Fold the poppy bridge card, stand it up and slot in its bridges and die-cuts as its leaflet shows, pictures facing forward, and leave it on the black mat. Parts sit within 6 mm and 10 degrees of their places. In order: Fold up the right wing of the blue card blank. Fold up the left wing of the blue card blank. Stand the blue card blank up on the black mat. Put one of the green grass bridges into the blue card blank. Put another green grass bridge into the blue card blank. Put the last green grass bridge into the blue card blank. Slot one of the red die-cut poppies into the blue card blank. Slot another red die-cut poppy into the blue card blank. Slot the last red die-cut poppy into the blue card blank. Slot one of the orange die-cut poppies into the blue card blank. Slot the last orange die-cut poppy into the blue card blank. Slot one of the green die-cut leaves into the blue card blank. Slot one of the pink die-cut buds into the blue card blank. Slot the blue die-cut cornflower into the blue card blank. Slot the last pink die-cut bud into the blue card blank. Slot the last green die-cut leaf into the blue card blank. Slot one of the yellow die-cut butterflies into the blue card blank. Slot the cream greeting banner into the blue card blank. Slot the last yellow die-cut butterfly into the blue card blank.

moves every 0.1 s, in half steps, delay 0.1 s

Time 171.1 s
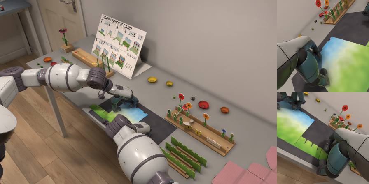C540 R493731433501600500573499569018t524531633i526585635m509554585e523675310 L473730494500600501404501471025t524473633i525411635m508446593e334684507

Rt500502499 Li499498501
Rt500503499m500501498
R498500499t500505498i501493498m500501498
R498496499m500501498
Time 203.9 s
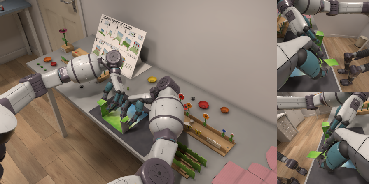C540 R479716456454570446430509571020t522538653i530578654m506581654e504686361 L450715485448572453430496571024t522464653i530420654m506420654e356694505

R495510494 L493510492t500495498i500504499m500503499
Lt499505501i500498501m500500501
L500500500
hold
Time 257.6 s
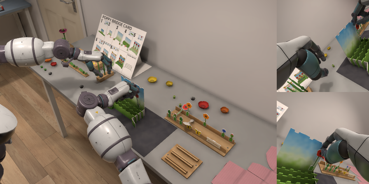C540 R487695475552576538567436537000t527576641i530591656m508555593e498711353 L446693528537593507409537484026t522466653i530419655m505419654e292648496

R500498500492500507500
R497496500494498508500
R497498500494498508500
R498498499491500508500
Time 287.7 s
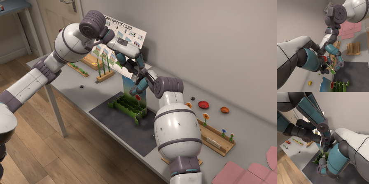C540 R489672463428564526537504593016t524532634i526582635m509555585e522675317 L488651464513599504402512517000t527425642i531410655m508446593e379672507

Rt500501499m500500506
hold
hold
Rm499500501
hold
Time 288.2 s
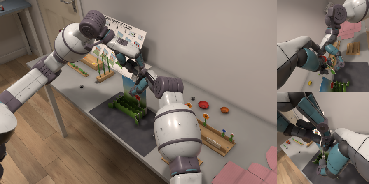C540 R489672463428564526537504593017t524532633i525585635m508555592e522675317 L488651464513599504402512517000t527425642i531410655m508446593e379672507

R503498500
R510492497
R519482494
R533470490
R541462486e505476494
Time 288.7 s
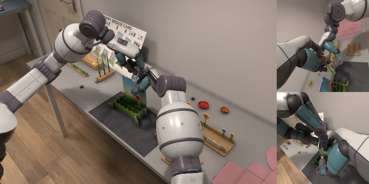C540 R492669463428564526537504593017t524532633i525585635m508555592e522674316 L488651465513599504402512517000t527425642i531410655m508446593e379672507

R538466486
R530474490
R516486495
hold
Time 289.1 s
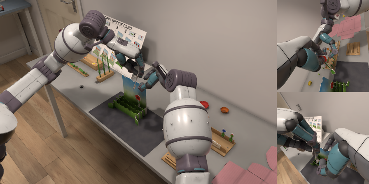C540 R500662460428564526537504593017t524532633i525585635m508555592e523670315 L488651464513599504402512517000t527425642i531410655m508446593e379673507

hold
hold
R511522498502500481500 L488520509502480494500
R524544498504500461500 L478540519503462490500
R530558497507500450500 L470548523502454487500
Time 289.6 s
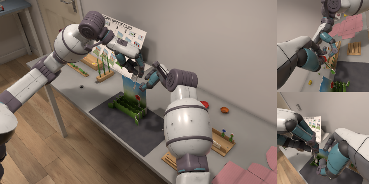C540 R501664460431568526537502593017t524532633i525585635m508555592e523670315 L488652465514599505402514511000t527425642i531410655m508446593e377673507

R532562497509498444500e503496470 L470550523502452487500
R534568495509498444500e503498470 L470552523505452486500
R535568494509500444500e502502467 L473550522505452486500
R534570495509500444500 L473550522504452488500
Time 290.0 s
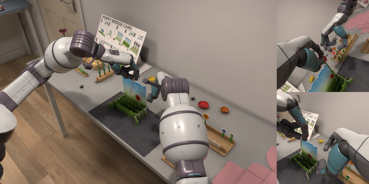C540 R510678459462588530533482593017t524532633i525585635m508555592e524669309 L481663471521597514406524477000t527425642i531410655m508446593e363678509

R532566497509498444500 L475552524504450488500
R527560498506498452500 L475554524504450488500
R521546498506500462500 L475550524504452488500
R511524498504500478500 L475550524504452488500
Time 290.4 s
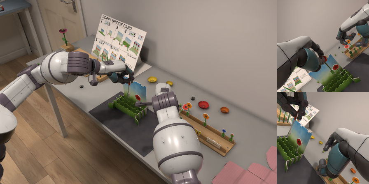C540 R518693458499594535521466592017t524532633i525585635m508555592e524673303 L476674476524594524423534445000t527425642i531410655m508446593e358684508

L480554523506452489500e516528492
R500500500 L494562528506462492500e512528491
L510566533504476495500e502530491
L522564534501488498500e499526492
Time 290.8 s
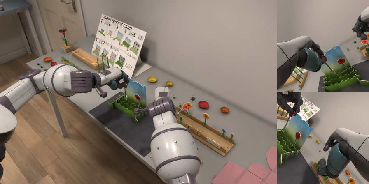C540 R520696458508593537518462591017t524532633i525585635m508555592e523675302 L472687483523591535450542424000t527425642i531410655m508446593e358692506

L526552529e496518495
L515530516
hold
hold
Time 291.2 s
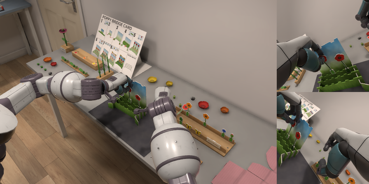C540 R520696458508593537518463591017t524532633i525585635m508555592e523675302 L476696488522591536453542422000t527425642i531410655m508446593e358694505

hold
L502500497500496500500
L505500494497492500500
L505504494
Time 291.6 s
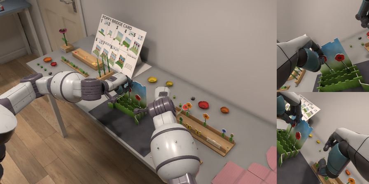C540 R520696458508593537518463591017t524532633i525585635m508555592e523675302 L476696488522591536454542422000t527425642i531410655m508446593e358694505

L502508497500498500500
L500514500
R500500500 L500514503
L505510506
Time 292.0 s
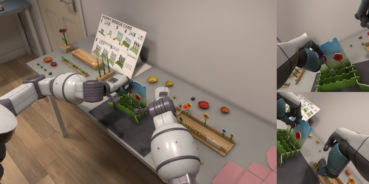C540 R520696458507593537518463591017t524532633i525585635m508555592e523675302 L476698487521591536456542420000t527425642i531410655m508446593e361696504

L508506509
L504508505
L500514500
L498518499
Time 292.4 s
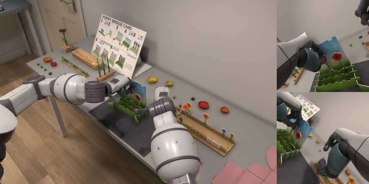C540 R520696458507593537518463591017t524532633i525585635m508555592e523675302 L478700489521591536456542420000t527425642i531410655m508446593e360697504

L498518499
hold
L500504500
hold
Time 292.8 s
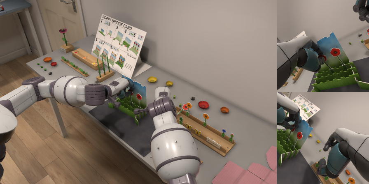C540 R520696458507593537518463591017t524532633i525585635m508555592e523675302 L477703488521591536456542421000t527424641i531410655m508446593e359698504

hold
Lt499508504i500497500
hold
Lt500508504i500497500
Lt499508504i500497500
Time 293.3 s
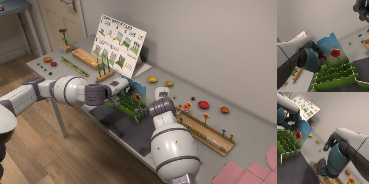C540 R520696458507593537518463591017t524532633i525585635m508555592e523675302 L477703488521591536456542421000t526429644i531408655m508446593e359698504

Lt498508504i499497500
hold
Lt498504502
hold
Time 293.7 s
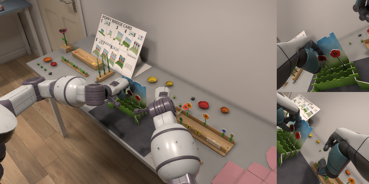C540 R520696458507593537518463591017t524532633i525585635m508555592e523675302 L477703489521591536456542421000t525438649i530405655m508446593e359698504

hold
R518492513493482502500t499503500i500497500e499498524 L498492496499500502500t500501500
R535486526485464506500t500504499i501496498m500500499e498490549 L496486495496502502500
R542486534482456507500t500501500i500499500m500500501e497484570 L497478498
R541492536482452507500t501500500i500498500 L497470500
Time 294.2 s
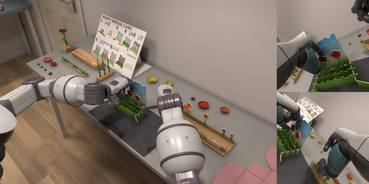C540 R524695460501595532506468595014t524534633i526583635m508555592e523674307 L477702488520591535455540420000t524440649i530404655m508446593e359697504

R540498533481450508500t500498501i500501501 L495460496e511480506
R538500529483450510500t500499500i500499500 L480450483e507474508
R534504528484452508500t500505498i501495498m501500497 L466442472500502500500
R530518527485458504500t500501500i500499500m501500500 L465436486500506500500
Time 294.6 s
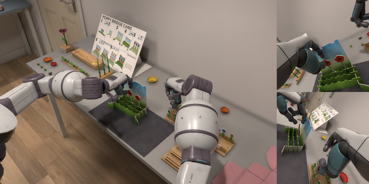C540 R532694467485597517472479594014t524533633i526582635m508555593e520671329 L475693486521592534455540420000t524441649i530404655m508446593e361693505

R528534526486466502500i500501501 L475428514499510502500
R525552524489474502500 L480426533499514502500
R521576518492484501500 L478436546499520502500e433454512
R516592512493490500500 L473450552499526502500e399452511
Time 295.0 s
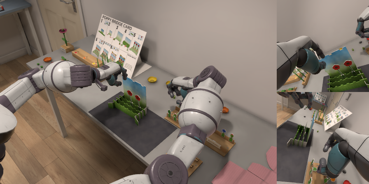C540 R538701471478597504448485584013t524535633i526582635m509555593e511667355 L469678487522592533449540424000t524441649i530404655m508446593e356687507

R512586507494494498500 L471468556497532500500
R508562506497496498500 L468484559497536500500
R503532502 L467494560498536499500
L466498562498536499500
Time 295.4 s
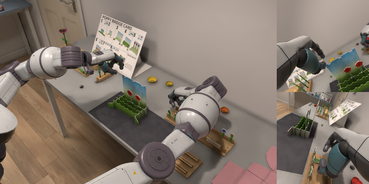C540 R540718473477597500444486582013t524534633i526582636m509555593e504670367 L463671499526593527432537437000t524441649i530404655m508446593e333677508

R501500498 L466500562498538499500
L467500563498538499500
L470504563497536500500
L471512561497536500500
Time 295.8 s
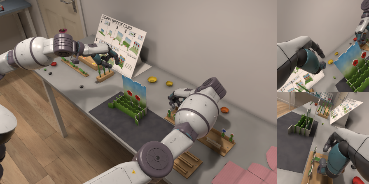C540 R540719473478597500443487581013t524534633i526582636m509555593e504671367 L457670512531593518417536458000t524441649i530404655m508446593e309665504

L473526560498532499500
L472544557498526499500
L474568551498518499500
L480584543498512499500
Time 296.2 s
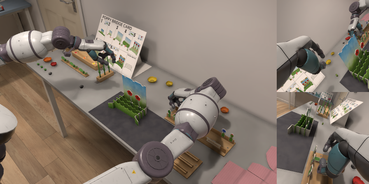C540 R540719473478597500443487581013t524534633i526582636m509555593e504671367 L451676524534594509409535478000t524441649i530404655m508446593e298656499

L486582532498508499500
L490562523500504500500
L494532511
L498510503
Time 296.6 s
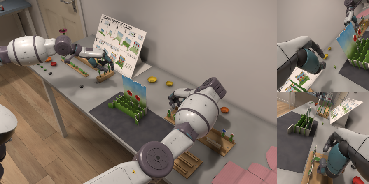C540 R540719473478597499443487582013t524534633i526582636m509555593e504671367 L448692531535593506408536485000t524441649i530404655m508446593e295653497

hold
hold
R497520500499500502500
R494536501498500503500
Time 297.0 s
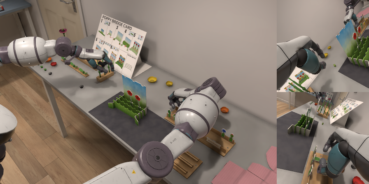C540 R540719473478597500443487581013t524534633i526582636m509555593e504671367 L447693531535594506408535485000t524441649i530404655m508446593e294653497

R493542502
R492534501
R492530501
R493526500
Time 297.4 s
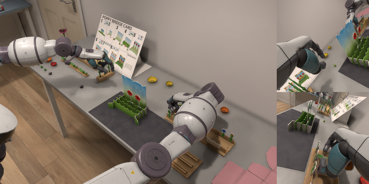C540 R539727473476597498444488582013t524534633i526582636m509555593e502675368 L447693531535594506408535484000t524441649i530404655m508446593e294653497

hold
R500508500t500500501
hold
R499508502
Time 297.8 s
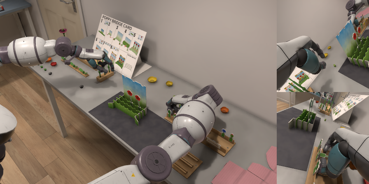C540 R538730473477597498444488582012t524535632i526582636m509555593e502676368 L447693531535594507408535485000t524441649i530404655m508446593e294653497

Rt500500501i500498499
Rt500504501i500495500
hold
Ri501495500
